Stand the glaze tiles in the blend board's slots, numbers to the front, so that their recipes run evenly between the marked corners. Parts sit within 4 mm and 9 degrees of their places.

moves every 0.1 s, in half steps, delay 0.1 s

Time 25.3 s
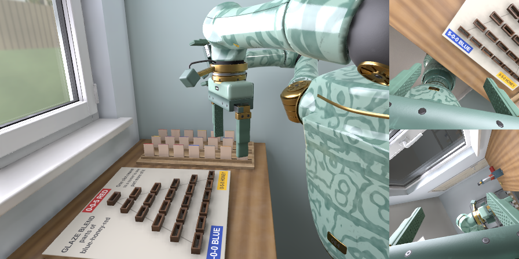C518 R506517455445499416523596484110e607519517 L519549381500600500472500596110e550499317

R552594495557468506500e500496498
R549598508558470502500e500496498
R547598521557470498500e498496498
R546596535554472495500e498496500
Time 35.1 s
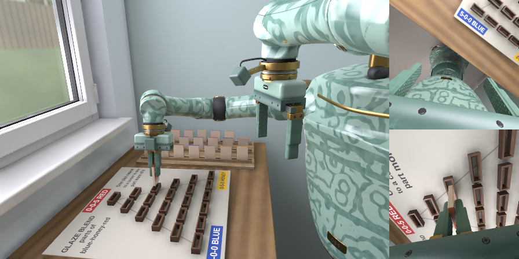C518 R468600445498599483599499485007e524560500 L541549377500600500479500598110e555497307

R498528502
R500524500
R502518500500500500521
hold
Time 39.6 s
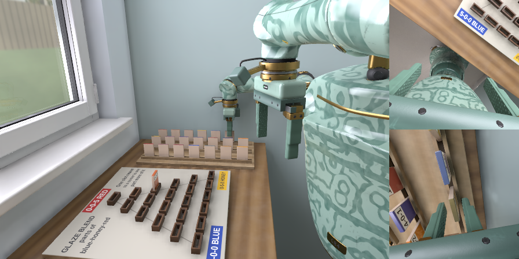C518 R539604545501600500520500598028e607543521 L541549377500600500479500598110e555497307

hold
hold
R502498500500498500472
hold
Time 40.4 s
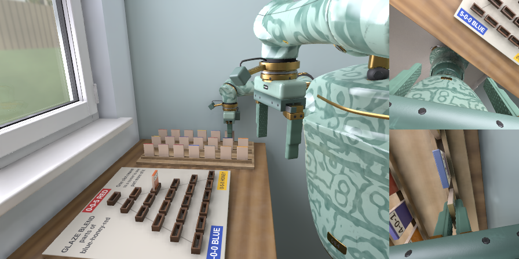C518 R539606545501600500519500598007e607544521 L541549377500600500479500598110e555497307

R502468500500502500500e504494499
R502444498500510500500e504486499
R499426494498518500500
R484422473500524500500
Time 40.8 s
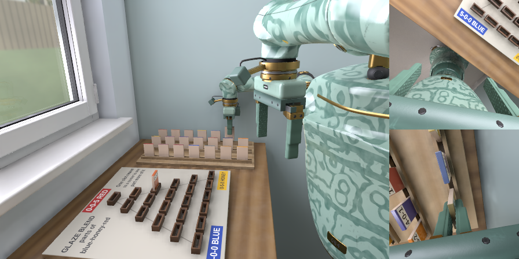C518 R539599545500600500522500598007e608542521 L541549377500600500479500598110e555497307

R466428448500530500500
R456450426500532500500e470500511
R449476413498532500500
R447490405498532500500
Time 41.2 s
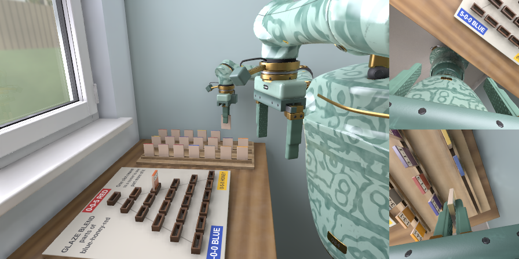C518 R533584535500600501542499591007e604537522 L541549377500600500479500598110e555497307

R450496400498534500500
R454500399498534500500
R458502399498532500500e433520510
R462500398498532500500e426522508
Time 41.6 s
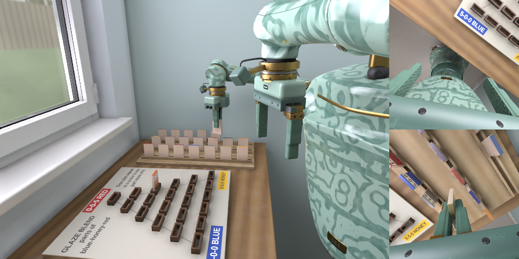C518 R522583513500600500564500577007e592541525 L541549377500600500479500598110e555497307

R463500395498532500500e424518506
R467500395498532500500e418510501
R473500393498532500500
R475500391498534500500
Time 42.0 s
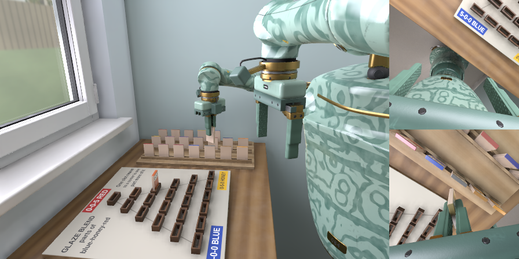C518 R514583491500600501580500559007e575544526 L541549377500600500479500598110e555497307

R479498390498534500500
R482498389498532500500
R487500390498532498500
R491502389498532498500
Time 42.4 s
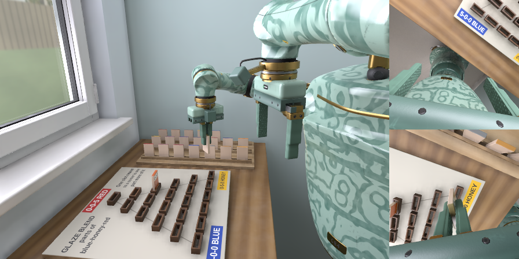C518 R509583467500600501593500537007e554542522 L541549377500600500479500598110e555497307

R495504391498532500500e406486451
R497514392498532500500
R501528398498532500500
R502548422496532499500
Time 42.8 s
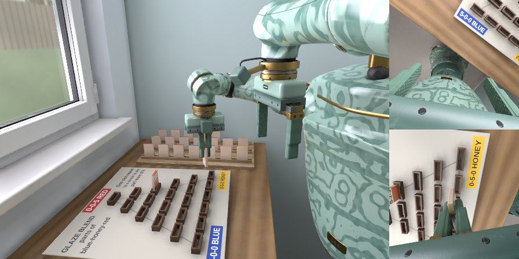C518 R508584444500600501599500513007e533540510 L541549377500600500479500598110e555497307

R502560451496532499500
R502554479498528500500
R501540494500522500500
R500520498500512500500
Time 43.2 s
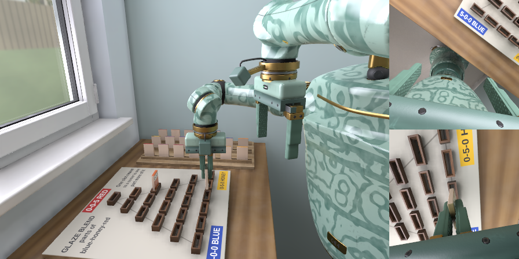C518 R508596432500600500599500490007e523545503 L540549377500600500479500598110e555497307

R500506500
hold
hold
R500506500
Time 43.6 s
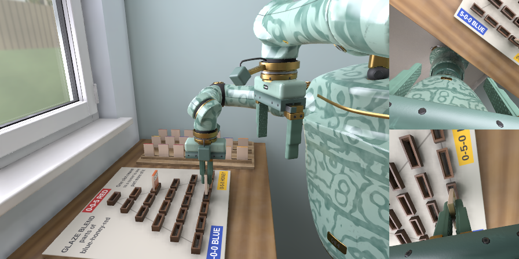C518 R508599432500600500599500485007e523546502 L541549377500600500479500598110e555497307

R500514498502500500500
R500522500
R500526500
R500522500
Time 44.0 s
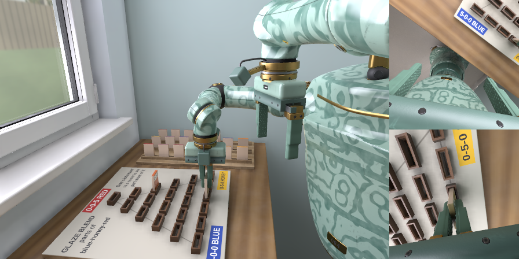C518 R508602432501600501599500485007e523548502 L540549377500600500479500598110e555497307

R502516500502500500521
hold
hold
hold
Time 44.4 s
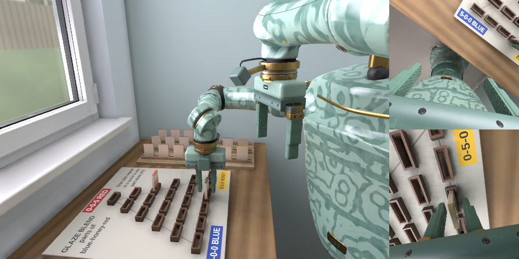C518 R508605432501600502599499485028e523549501 L540549377500600500479500598110e555497307

R500496502
R500478500
R500456502
R502432508502492500500
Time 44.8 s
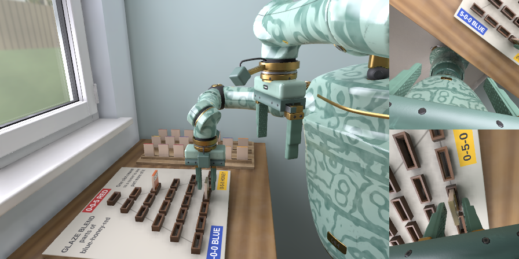C518 R508601432501600502599500485028e523547502 L540549377500600500479500598110e555497307

R503418522504484499500e508456507
R501428553506474499500e530458526
R501444584510468498500e553468546
R502466604510464498500
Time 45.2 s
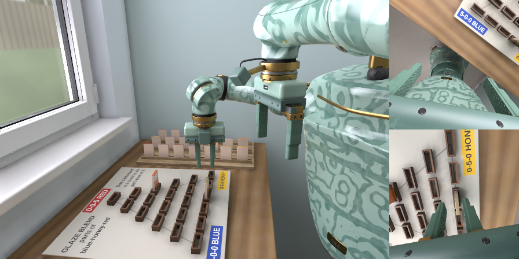C518 R508587440501600505600499499028e526541505 L540549377500600500479500598110e555497307

R503486612509464496500
R506496615509464496500
R506500615509464496500
R508500615507464496500
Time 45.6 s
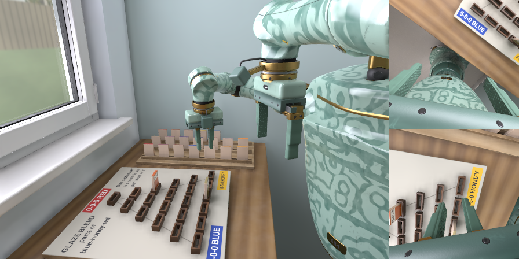C518 R509583464501599511596496526028e544540517 L540549377500600500479500598110e555497307

R510502614507464494500
R514500614505464495500
R514500614503464495500
R518500613503464495500e586494512
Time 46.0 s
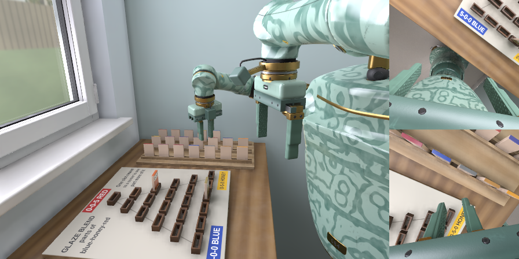C518 R511583488502599513585492551028e563545524 L541549377500600500479500598110e555497307

R518500615501464496500e581482507
R520500612501464496500
R521500610499464496500
R524500611497464497500 L500500500
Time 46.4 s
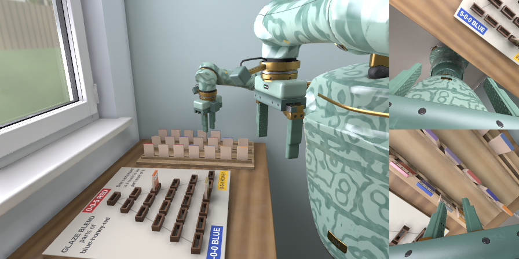C518 R515584516502599511565490575028e584542526 L541549377500600500479500598110e555497307

R525500609495464497500e544490495
R529504608496464499500e536494494
R528512604494464499500e528494496
R525528587494464499500
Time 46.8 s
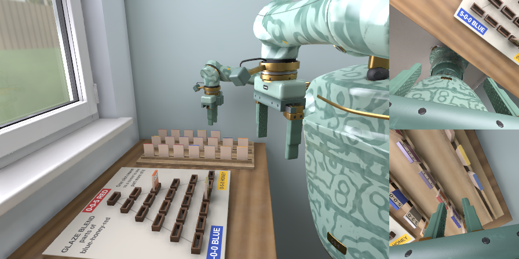C518 R520584536501600507546494589028e590541525 L540549377500600500479500598110e555497307

R522542567494466499500
R513542540494470499500
R506534517496476499500
R501520504498486500500
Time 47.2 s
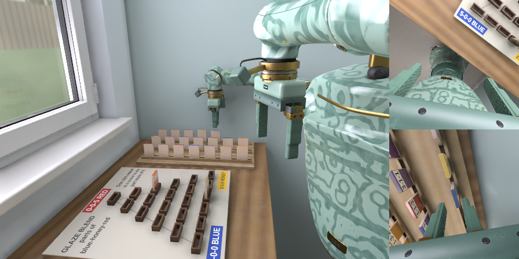C518 R524593548500600500523500597028e593541525 L541549377500600500479500598110e555497307

hold
hold
hold
R502516502
R501534504
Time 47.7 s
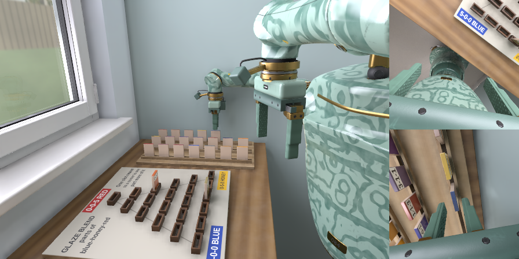C518 R524595548500600500519500598028e593542525 L541549377500600500479500598110e555497307

R500544502e498522500
R500546500e496524501
R500534500
R502518500
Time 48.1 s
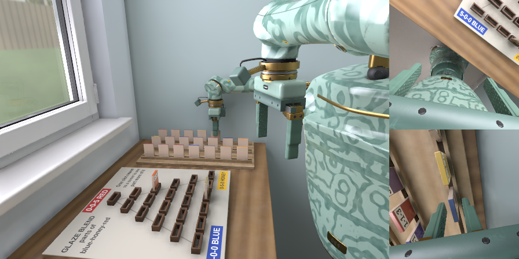C518 R524603548500600500519500598028e592545525 L541549377500600500479500598110e555497307

R502508500
hold
hold
R500498500500500500472
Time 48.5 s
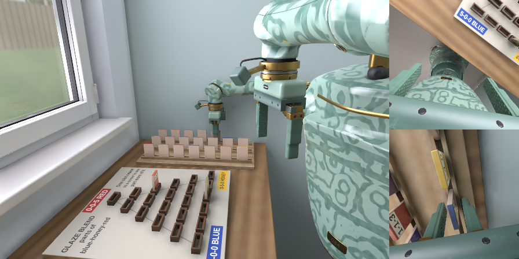C518 R524606548500600500519500598028e592546525 L541549377500600500479500598110e555497307

hold
hold
hold
R502496500
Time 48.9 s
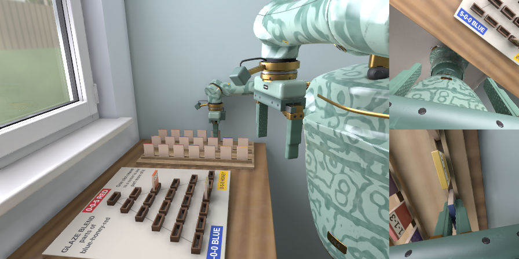C518 R524606548500600500519500598007e592546525 L541549377500600500479500598110e555497307

R502484500
R502466500
R500444498502506500500
R498428492502514500500e498480500
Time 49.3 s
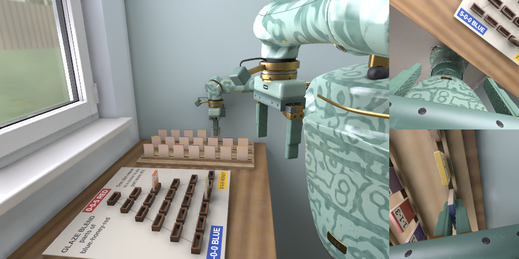C518 R524601548500600500520500598007e593544525 L541549377500600500479500598110e555497307

R490422471500520500500e492482502
R480428447498524500500e486480501
R471450422500526498500e480492502
R465474405500526498500e472506504
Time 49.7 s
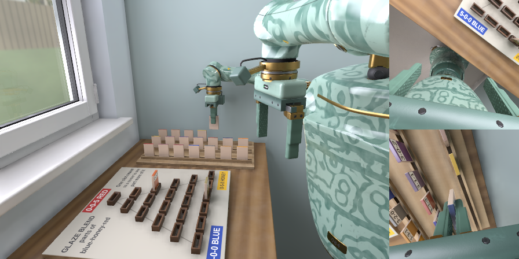C518 R521585540500600501535499593007e592540525 L541549377500600500479500598110e555497307

R464488399498526500500e468512505
R468496398498526500500e464514504
R468500396498526500500e458512503
R469502394498526500500e447514501
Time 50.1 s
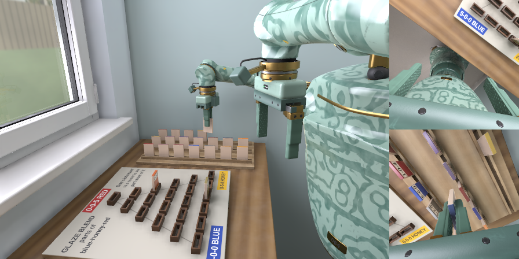C518 R513583518500600501553499585007e585542526 L541549377500600500479500598110e555497307

R474500395498526500500
R476500395498528500500
R477500394498526500500
R477500392498526500500
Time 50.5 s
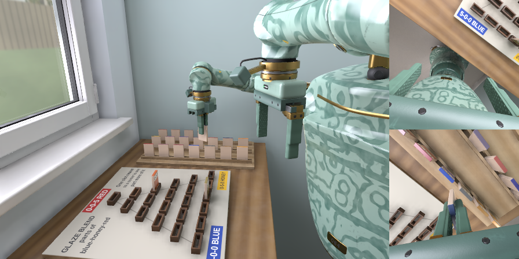C518 R507583495500600501570499572007e573544526 L541549377500600500479500598110e555497307

R481500394498526500500
R483500391498526500500
R485500393498526500500
R489500392498526498500
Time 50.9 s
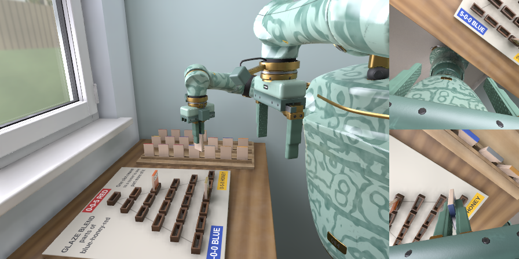C518 R503583469500600501584499555007e551542521 L541549377500600500479500598110e555497307

R491498389498526500500
R493498391498526500500e414486451
R495500391498526500500e414486441
R495500391498526500500e417494436
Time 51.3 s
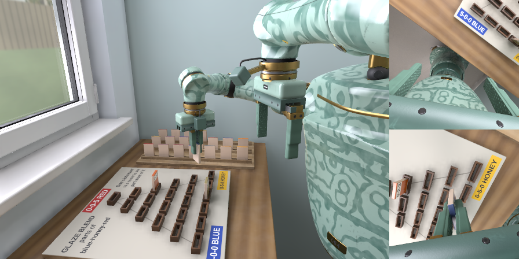C518 R501583449500600501592499539007e536540513 L541549377500600500479500598110e555497307

R499500390498526498500e419498425
R501498389498526498500e423500418
R503500391498526500500e430506413
R505504390498526500500e438508409
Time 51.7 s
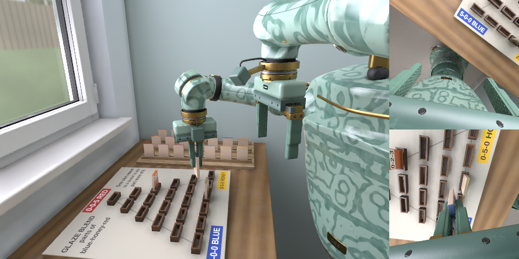C518 R501583425501600501598499520007e519539497 L541549377500600500479500598110e555497307

R508516394498526500500e448514409
R508530402498526500500
R507546427498526500500
R505560454498526500500
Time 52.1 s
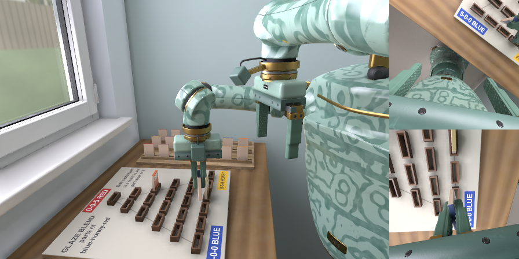C518 R503588404501600501600499500007e507542476 L541549377500600500479500598110e555497307

R502554479498522500500
R501540494498518500500
R500520498
R500506500
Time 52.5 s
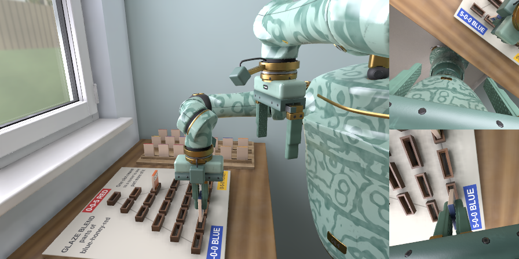C518 R503598399501600500599499485007e505550471 L541549377500600500479500598110e555497307

hold
hold
R500506500502500500500
R498514500
R498522500
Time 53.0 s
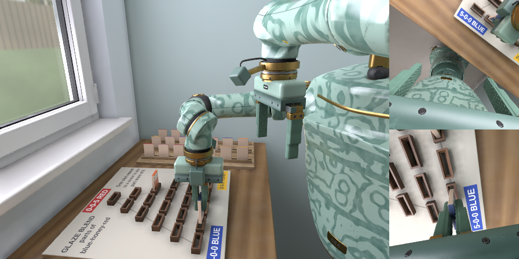C518 R503599399501600501599500485007e505551471 L541549377500600500479500598110e555497307

R500526500
R502522500
R502516500500500500521
hold
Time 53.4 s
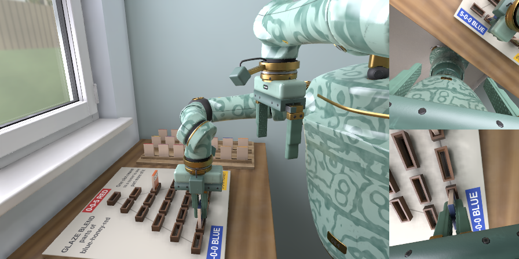C518 R503605399501600501599499485007e506554471 L540549377500600500479500598110e555497307

R500502500
hold
R502496502
R502478502
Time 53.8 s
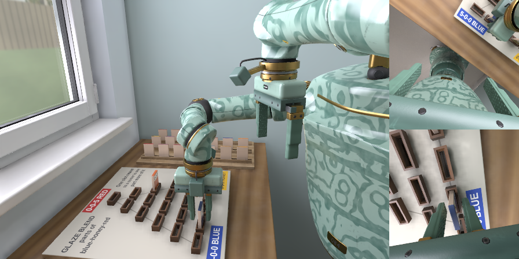C518 R503606399501600501599499485028e506555471 L541549377500600500479500598110e555497307

R500454502
R499432506502494500500
R500418518502488500500
R498424549504480501500
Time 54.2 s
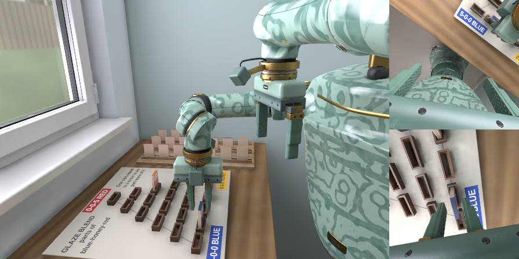C518 R503597400501600502599499487028e505549471 L540549377500600500479500598110e555497307

R497442580504474501500
R495466599504472499500
R495484610504472499500
R495496611504472499500
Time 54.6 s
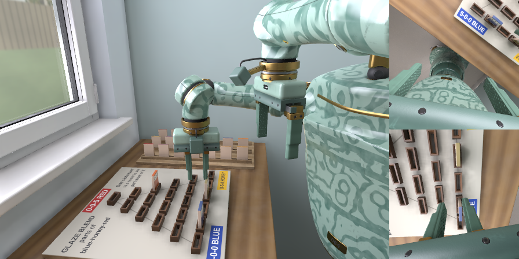C518 R502584415500600504600500504028e511540484 L541549377500600500479500598110e555497307

R496500613506470499500
R498500613506470499500
R498500613504472499500
R499502613503472497500
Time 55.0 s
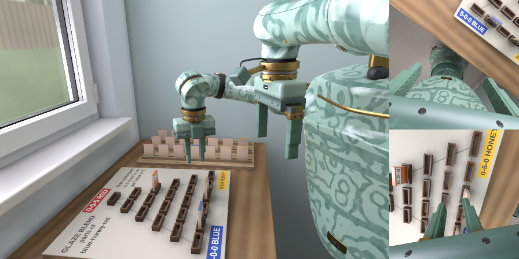C518 R500583440500600506597499526028e525538504 L541549377500600500479500598110e555497307

R501500612503472497500
R501500612504472499500
R503502612504472499500
R504502614504472499500
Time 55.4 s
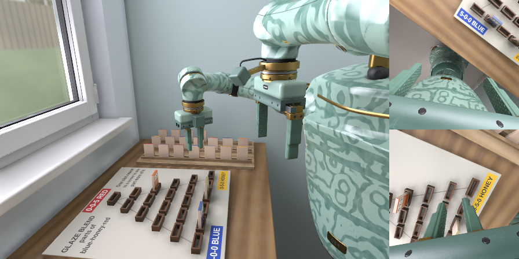C518 R500583464500600507589497546028e543540517 L541549377500600500479500598110e555497307

R504500614502472500500
R506500613502472498500
R508500613502472498500e563516517
R510500612502472498500e558516512
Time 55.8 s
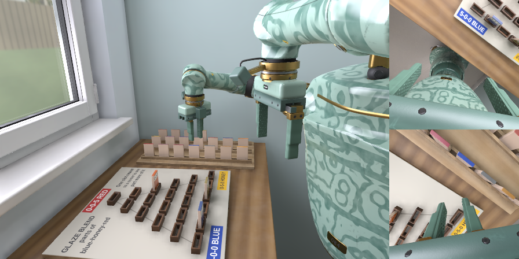C518 R501583488500600506577496564028e560544524 L541549377500600500479500598110e555497307

R510500612502470498500e549512508
R512500612502472498500e544502505
R512500612500472500500
R514500612500472500500
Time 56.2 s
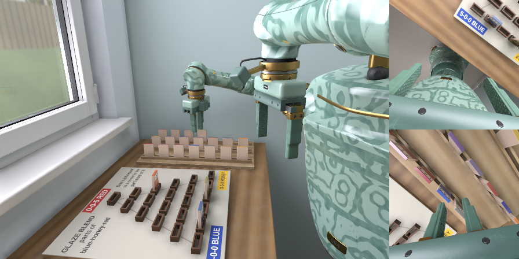C518 R503583512500600505561496579028e571546526 L541549377500600500479500598110e555497307

R516500611500472498500
R516506611500472498500e515492501
R515516607500472500500e504496501
R515530591498472500500e502502500
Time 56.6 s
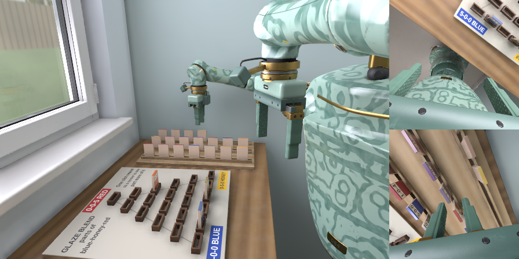C518 R506584536500600503543498590028e576544526 L541549377500600500479500598110e555497307

R513544569498472498500
R506544540500476500500
R504534518500480500500
R503518505
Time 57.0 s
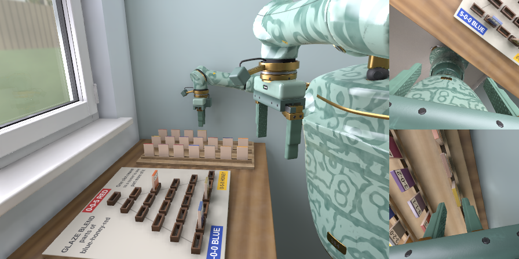C518 R508592550500600500524500597028e576545526 L540549377500600500479500598110e555497307

R500506502
hold
hold
R500516500502498500500
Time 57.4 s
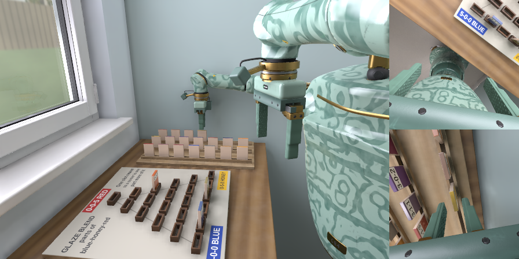C518 R508594551500600500520500598028e576545526 L540549377500600500479500598110e555497307

R500534500
R500544500
R500544500
R500532500
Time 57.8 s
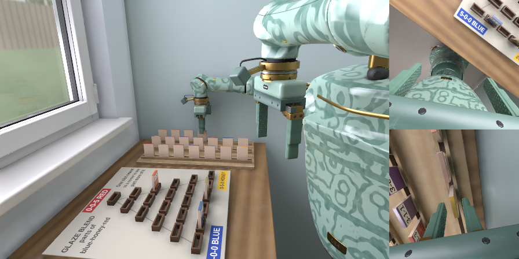C518 R508601551501600501519499598028e576546526 L541549377500600500479500598110e555497307

R500518500e500512500
hold
hold
hold
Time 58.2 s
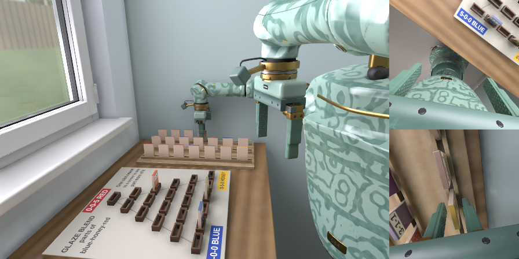C518 R508606551500600500519499598028e576548526 L541549377500600500479500598110e555497307

R502500500500500500472
hold
R500498500
R500498500
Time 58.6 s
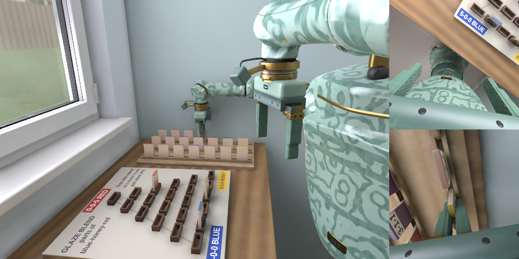C518 R508606551501600500519499598007e576548526 L541549377500600500479500598110e555497307

R500490500
R502476500
R502456498500506500500
R502436498500514500500
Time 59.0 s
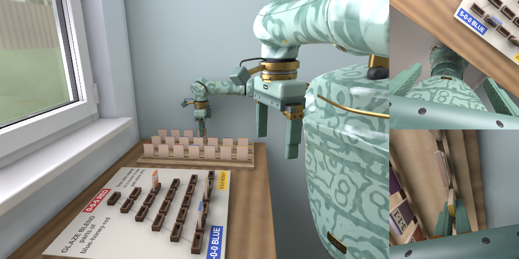C518 R508601551500600500520500598007e576547526 L541549377500600500479500598110e555497307

R501424485500522500500
R501422459500530500500
R503436430500536500500e508500500
R503460409500536500500
